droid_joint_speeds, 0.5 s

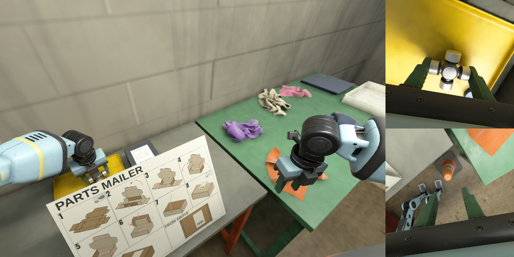R joints 76 72 -74 124 79 -87 51, 355 -342 165, 0 0 -100, -1 -100 0, 43. L joints 90 29 -108 56 88 -60 61, 600 291 34, 11 6 -99, 49 -87 0, 66. Torso joints 500. Base. Head -10 40. Camera 121 -15 635, 75 -13 -64, -17 -98 0

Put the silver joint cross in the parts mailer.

[0.00, 0.00, 0.00, 0.00, 0.00, 0.00, 0.00, 0.61, 0.25, 0.71, -0.05, 0.88, -0.04, -0.15, -0.04, 0.48, 0.000, 0.000, 0.000, 0.000, 0.00, 0.00]
